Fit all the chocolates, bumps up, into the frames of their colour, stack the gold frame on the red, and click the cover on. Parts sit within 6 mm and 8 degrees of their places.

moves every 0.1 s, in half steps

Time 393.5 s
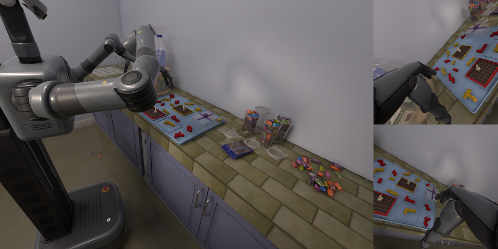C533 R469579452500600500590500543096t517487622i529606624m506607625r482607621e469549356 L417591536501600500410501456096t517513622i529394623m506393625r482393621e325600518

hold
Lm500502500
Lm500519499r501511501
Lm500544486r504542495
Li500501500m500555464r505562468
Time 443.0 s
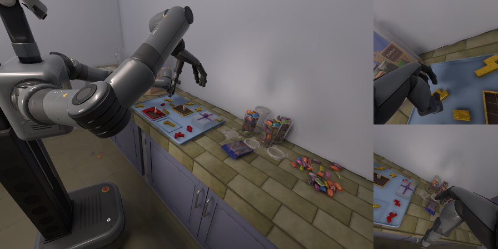C533 R504560414500600500590500543096t517489623i529604624m506605625r482605621e459546323 L481635553500600500487500401011t517474607i526436608m506456574r487460566e390596510

L501528498500464500500
L500532500500482500500
L499528502500492500500
hold
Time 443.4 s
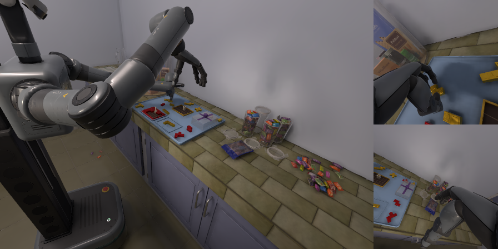C533 R504560414500600500590500543096t517489623i529604624m506605625r482605621e459546323 L482641553500600500510500401011t517473608i526434609m506456575r487460567e395597505

L500502500
hold
hold
L500506500
L500510500
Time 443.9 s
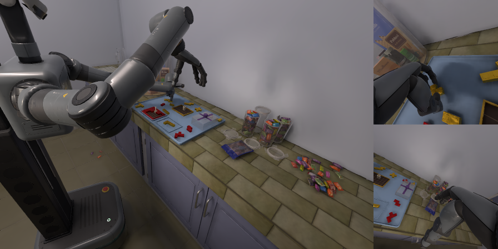C533 R504560414500600500590500543096t517489623i529604624m506605625r482605621e459546323 L482643553500600500511500401011t517473608i526434609m506456575r487460567e395597505

L500514500
L500514500
L500510500
L500506500
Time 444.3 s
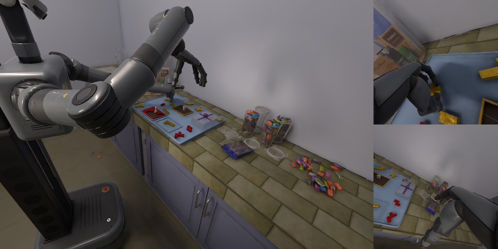C533 R504560414500600500590500543096t517489623i529604624m506605625r482605621e459546323 L482646553500600500511500401011t517473608i526434609m506456575r487460567e396597504

hold
hold
Lt500497500i500503500
Lt500495500i500505500
Li500505500
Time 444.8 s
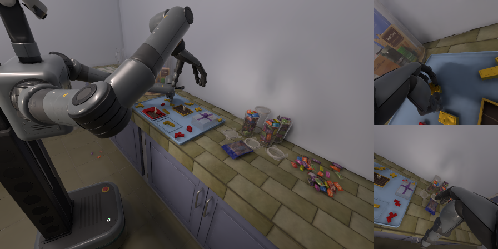C533 R504560414500600500590500543096t517489623i529604624m506605625r482605621e459546323 L482646553500600500511500401008t517471608i525437609m506456575r487460567e396597504

Li500505500
Li500505500
Lt500503499i500501499
Lt500500498i500502498m500500499r500500499
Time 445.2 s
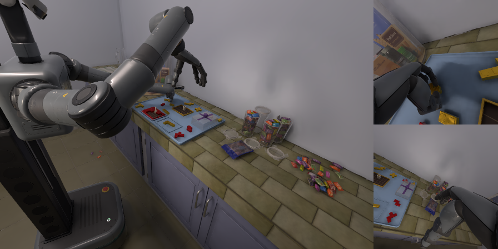C533 R504560414500600500590500543096t517489623i529604624m506605625r482605621e459546323 L482646553500600500511500401004t517469608i525441610m506456575r487460567e396597504

Lt501498498i500502498m500500497r500500497
Lt501496499i500504499
Lt500496499i499505498m500500497r500500497
Lt500495499m500500497r500500497
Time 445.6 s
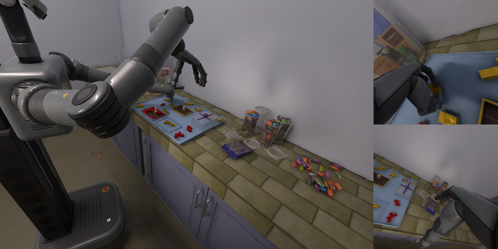C533 R504560414500600500590500543096t517489623i529604624m506605625r482605621e459546323 L482646553500600500511500401004t518470607i525442609m506456572r487460564e396597504

Lt500494498i499507497m500500497r500500497
Lt500493498m500500497r500500497
L500498500t501492497i500508496m500500497r500500497
L498480499m500500497r500499498
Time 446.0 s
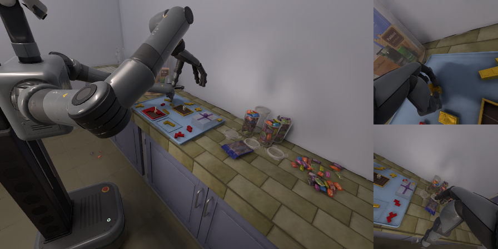C533 R504560414500600500590500543096t517489623i529604624m506605625r482605621e459546323 L482646553500600500511500401004t517469608i525442609m506456568r487460560e396597504

L500458500
L501438498m500500497r500499498
L504430491500504500500
L516446475500512500500
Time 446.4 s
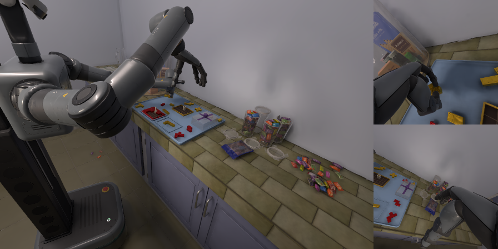C533 R504560414500600500590500543096t517489623i529604624m506605625r482605621e459546323 L482634552500600500510500400004t517469608i525442609m506456564r487459557e395595506

L530474452499522502500m500499499r500499499e503492502
L545492424499534502500
L557498405500544500500
L564500395500550500500
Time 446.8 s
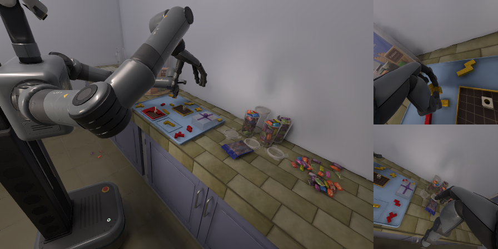C533 R504560414500600500590500543096t517489623i529604624m506605625r482605621e459547324 L491630537500600500485500401004t517469608i525442609m506455563r486458556e397595505

L565500394500550500500
L564498395498550499500
L558500404498546499500e521494478
L545506424500536500500e519494481
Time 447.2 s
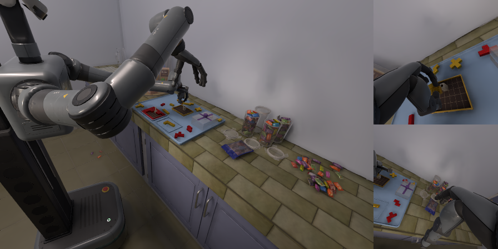C533 R504560414500600500590500543096t517489623i529604624m506605625r482605621e459546323 L505630514500600500450500413004t517469608i525442609m506455563r486458556e402595499

L530512448500526500500e513498485
L516524472498514499500
L504530491
L497524500
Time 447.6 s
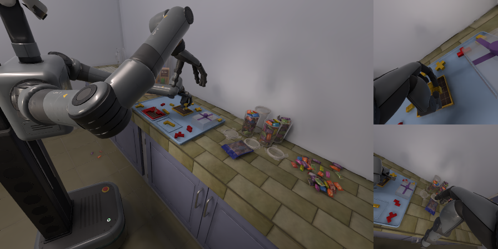C533 R504560414500600500590500543096t517489623i529604624m506605625r482605621e459546323 L509635507500600500440500420004t517469608i525442609m506455563r486458556e403596497

L499508502
hold
hold
hold
L497502500
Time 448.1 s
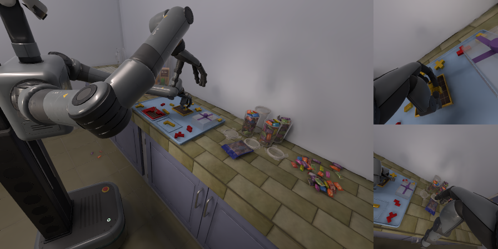C533 R504560414500600500590500543096t517489623i529604624m506605625r482605621e459546323 L509636507500600500440500420004t517469608i525442609m506455563r486458556e403596497

L497506500500502500500
L497508500
L499510502
L502510501
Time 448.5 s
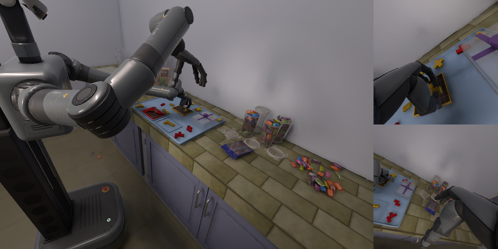C533 R504560414500600500590500543096t517489623i529604624m506605625r482605621e459546323 L509638507500600500440500420004t517469608i525442609m506455563r486458556e402597497

L502510501
L502510501
L502510501
L502508501
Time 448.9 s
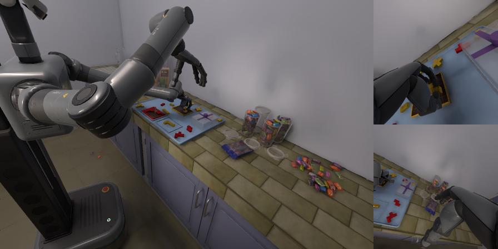C533 R504560414500600500590500543096t517489623i529604624m506605625r482605621e459546323 L509640508500600500440500420004t517469608i525442609m506455563r486458556e403597496

L502510501
L500510500
L500510500
L501508498
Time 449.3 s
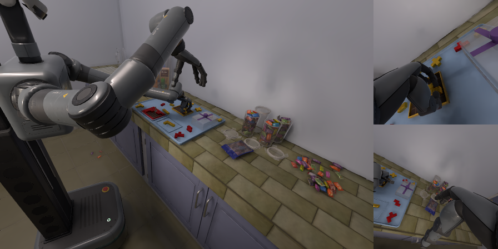C533 R504560414500600500590500543096t517489623i529604624m506605625r482605621e459546323 L510643508500600500440500420004t517469608i525442609m506455563r486458556e403598495

L502506497
L502504497
L501504498
hold
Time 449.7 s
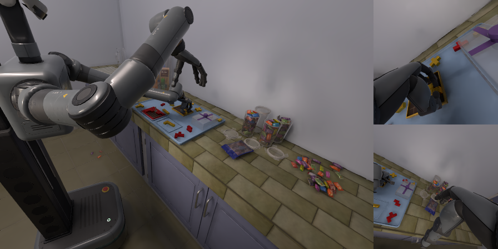C533 R504560414500600500590500543096t517489623i529604624m506605625r482605621e459546323 L510644507500600500440500420004t517469608i525442609m506455563r486458556e403598495

L498502499
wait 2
Lt501494498i499506497
Lt501498499i500502499
Lt500501500i500499500
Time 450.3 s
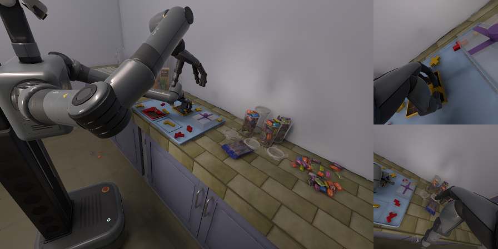C533 R504560414500600500590500543096t517489623i529604624m506605625r482605621e459546323 L510644507500600500440500420004t517470608i525442609m506455563r486458556e403598495

Lt500502500i500498500
Lt500503500i500497500
Lt500503500i501494500m500501504r500501503
Lt500501500m500501507r500501505
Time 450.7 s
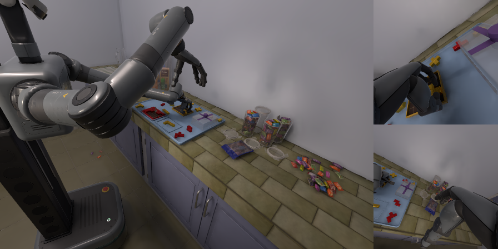C533 R504560414500600500590500543096t517489623i529604624m506605625r482605621e459546323 L510644507500600500440500420008t517472608i525439609m506456564r487458557e403598495

Lt500499500i500497500m500501507r500501505
Lm500500506r500501506
Lm500500505r500501505
L500496500
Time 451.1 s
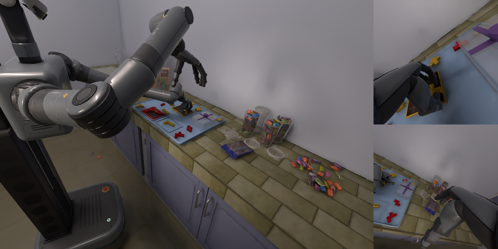C533 R504560414500600500590500543096t517489623i529604624m506605625r482605621e459546323 L510644507500600500440500420009t517471608i526436609m506456573r487460565e403598495

L499482502r500500502
L493466502
L471462506
L445466512t500502500i500498500
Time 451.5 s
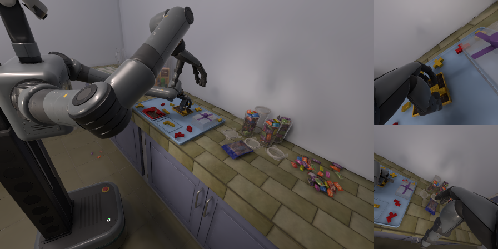C533 R504560414500600500590500543096t517489623i529604624m506605625r482605621e459546323 L507638508500600500440500420008t517471608i526436609m506456575r487460566e401598498

L417478519499498502500e432520557
L398488525e414524561
L388496525e403526555
L385500525e397524546
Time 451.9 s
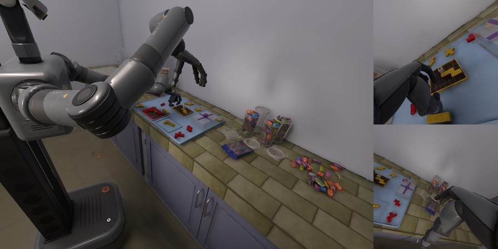C533 R504560414500600500590500543096t517489623i529604624m506605625r482605621e459547323 L490634512501600500440500420011t517473608i526434609m506456575r487460566e383604510

L385500525499498502500e395516539
L384500524e394508534
L384500524500498503500e390500529
L385500525e387492522
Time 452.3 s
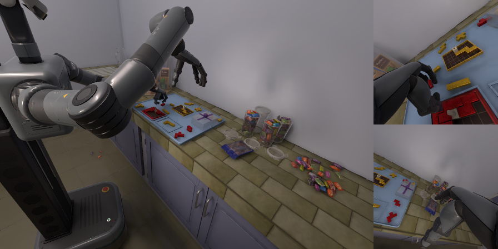C533 R504560414500600500590500543096t517489623i529604624m506605625r482605621e459547324 L461634518501600500441501419011t517473608i526434609m506456575r487460566e359606518

L386502528499498502500e384484517
L388506525
L400516521499498502500
L420524518
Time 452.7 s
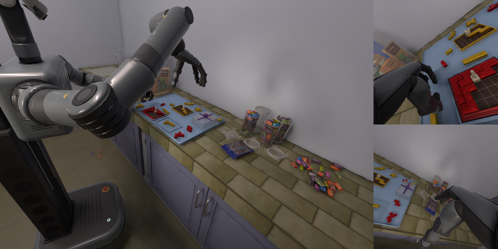C533 R504560414500600500590500543096t517489623i529604624m506605625r482605621e459547324 L438636524501600500442500418011t517473608i526434609m506456575r487460566e334602520

L452532512
L478534506
L493522502
hold
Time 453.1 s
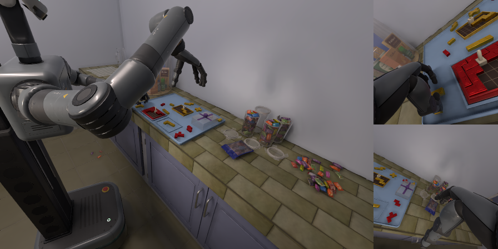C533 R504560414500600500590500543096t517489623i529604624m506605625r482605621e459547324 L431642525500600500442500418011t517473608i526434609m506456575r487460566e326601518

hold
hold
L500506500
L501512498
